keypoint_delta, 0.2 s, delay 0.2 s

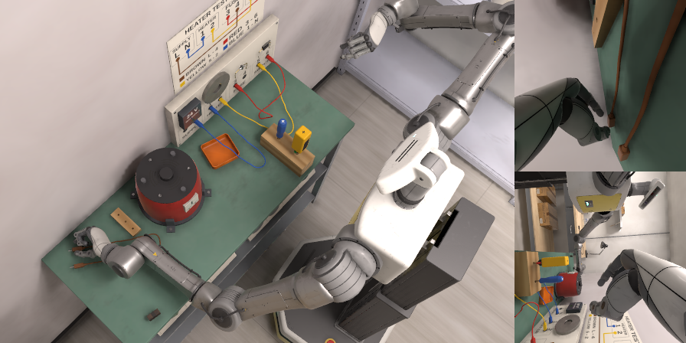R 353 1383 1022, -81 57 -9, -12 -32 -94, 19, tips 15 26 134, 17 76 135, 7 47 80, -10 43 71. L -481 1728 476, -83 54 -14, 20 5 -98, 11, tips 15 -32 134, 17 -70 135, 7 -47 80, -11 -44 71. Base. Camera 1755, 5 92 40, 100 -6 0

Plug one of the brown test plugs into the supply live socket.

R500500500501501504500498495t500499500i499500500m500500500r500500500 L499514500498500509501501494t501496500i500508500m500500499 B500500500
